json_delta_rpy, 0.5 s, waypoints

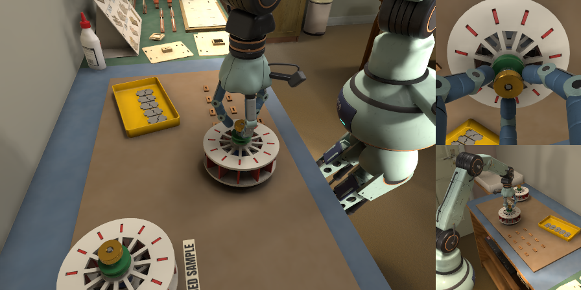R 414 335 136, 0 0 -100, 73 69 0, 34, tips 0 -25 146, 22 12 146, -22 12 147. Base. Camera 444 801 487, 3 -75 -66, -100 -4 0

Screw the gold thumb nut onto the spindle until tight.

{"arm": {"position": {"x": 0.0, "y": -0.1, "z": -0.1}, "rotation": {"roll": 0.1, "pitch": 0.3, "yaw": 67.9}, "thumb": {"thumb_x": 0.0, "thumb_y": 0.2, "thumb_z": -0.1}, "index": {"index_x": 0.1, "index_y": 0.0, "index_z": 0.0}, "middle": {"middle_x": -0.1, "middle_y": 0.1, "middle_z": -0.1}}}
